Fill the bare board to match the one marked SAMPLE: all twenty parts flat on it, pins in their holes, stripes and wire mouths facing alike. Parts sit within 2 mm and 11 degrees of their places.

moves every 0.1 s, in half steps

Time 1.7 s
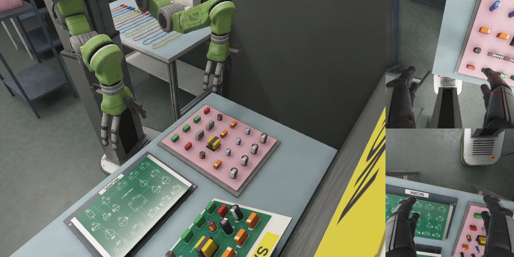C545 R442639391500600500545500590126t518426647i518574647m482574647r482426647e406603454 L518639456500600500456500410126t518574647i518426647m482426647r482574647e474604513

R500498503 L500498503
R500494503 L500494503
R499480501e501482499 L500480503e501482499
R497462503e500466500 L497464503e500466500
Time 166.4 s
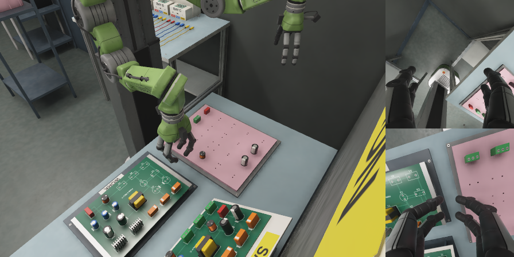C545 R482653378500600500585500553023t519481647i518519646m482519646r482481647e435609436 L581621470500600500495500400126t518574647i518426647m482426647r482574647e518586505

R483500546501594501500
R482500548500596500500
R481500550500596500500
R480500555501594499500
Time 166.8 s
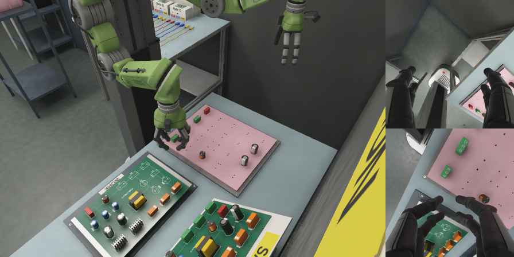C545 R478653389500600499599500484023t519481647i518519646m482519646r482481647e429612443 L581621470500600500495500400126t518574647i518426647m482426647r482574647e518586505

R483500557501588499500
R483502560501580501500
R487506551501558501500
R492514532501530499500
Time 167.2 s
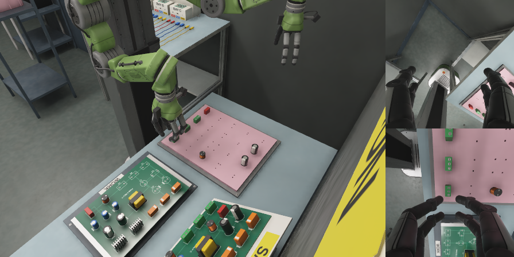C545 R475654400500600500578500438023t519481647i518519646m482519646r482481647e422614450 L581621471500600500495500400126t518574647i518426647m482426647r482574647e518586505

R498514516
R500508506
hold
hold
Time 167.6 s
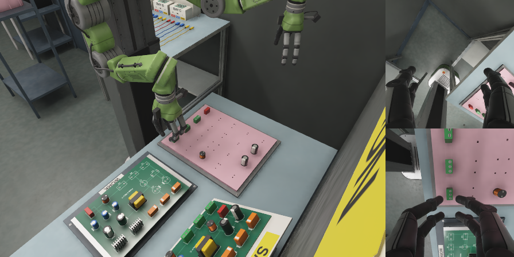C545 R475656401500600500577500437023t519481647i518519646m482519646r482481647e420615452 L581621470500600500495500400126t518574647i518426647m482426647r482574647e518586505

hold
R499518501
R499538501
R499540501
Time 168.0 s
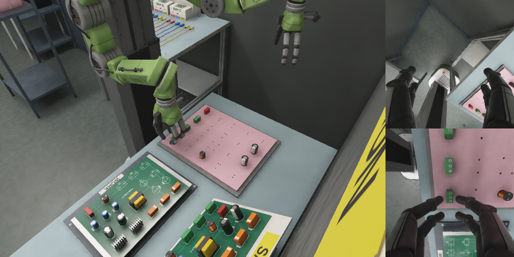C545 R475661401500600500577500437023t519481647i518519646m482519646r482481647e420615452 L581621471500600500495500400126t518574647i518426647m482426647r482574647e518586505

R497532500
R497518500
hold
hold
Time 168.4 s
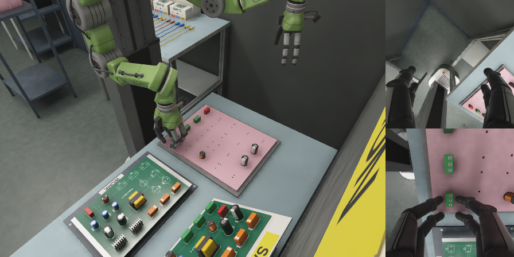C545 R475664401500600500577500437023t519481647i518519646m482519646r482481647e419616453 L581621470500600500495500400126t518574647i518426647m482426647r482574647e518586505

hold
Rt500503500i500498500m500498500r500503500
Rt500505500i500496500m500496500r500505500
Ri500496500r500505500
R499500501t500505500i500496500m500496500r500505500
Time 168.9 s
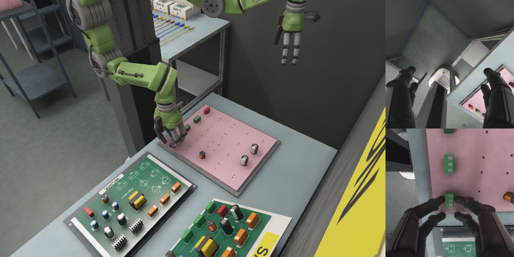C545 R475664401500600500577500437016t519485647i518516646m482516646r482485647e419616453 L581621470500600500495500400126t518574647i518426647m482426647r482574647e518586505

Rt500505500i500496500m500496500r500505500
Rt500505500i500495500m500496500r500505500
Rt500499500i500501500m500496501r500505500
Rm500496501r500505500
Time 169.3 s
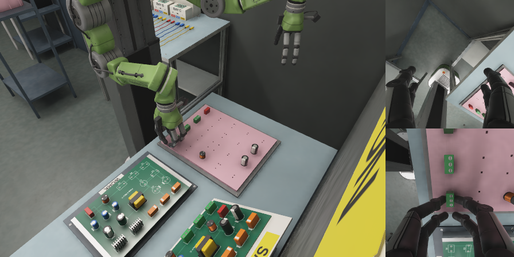C545 R475664401501600500578500437012t519487647i518515647m482512646r482490647e419616453 L581621471500600500495500400126t518574647i518426647m482426647r482574647e518586505

Ri500500499m500495500r500505500
Rm500494500r500505500
Rt500508498i500490497m500490496r500509496
Rt500521490i500472486m500473484r500526483
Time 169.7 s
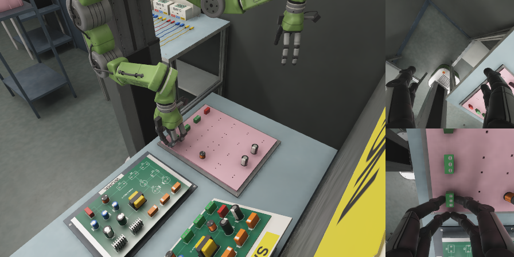C545 R475664401500600500578500437013t519486647i518515646m482507647r482494647e419616453 L581621470500600500495500400126t518574647i518426647m482426647r482574647e518586505

Rt500532481i500458472m500460468r500540468
R499496501t500533478i500455467m500458464r500542464
R499478501m500458465
R497458497
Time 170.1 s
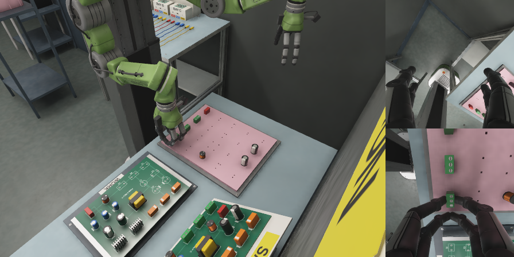C545 R475664401500600500577500437008t519490646i518513646m482505645r482496645e419615453 L581621470500600500495500400126t518574647i518426647m482426647r482574647e518586505

R484448483t500531480
R469446464
R450460440
R436480423
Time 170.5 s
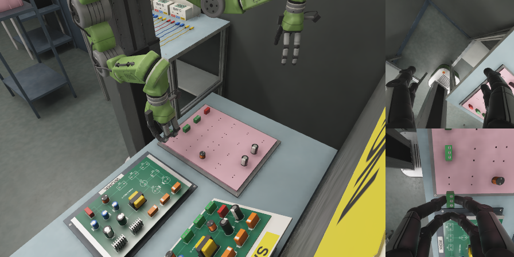C545 R470653396501600500578499437008t519490645i518514646m482505645r482496645e422614451 L581621471500600500495500400126t518574647i518426647m482426647r482574647e518586505

R428496417
R428506417
R439520429
R454532445
